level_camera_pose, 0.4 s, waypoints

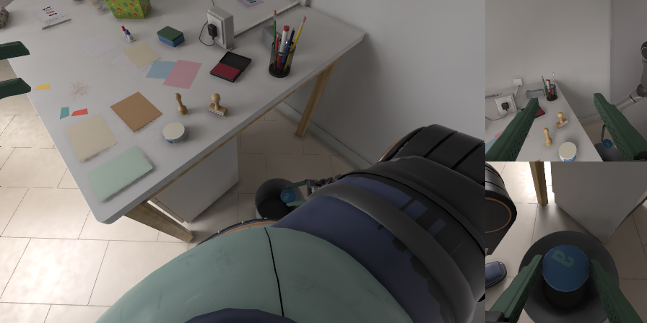R 206 819 274, -67 74 6, 9 1 100, 68. L -328 180 253, 88 7 46, 46 3 -89, 80. Camera 1225, 0 88 48, 100 0 0
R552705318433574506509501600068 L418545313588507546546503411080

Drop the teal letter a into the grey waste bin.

R554722317453588504510501600058
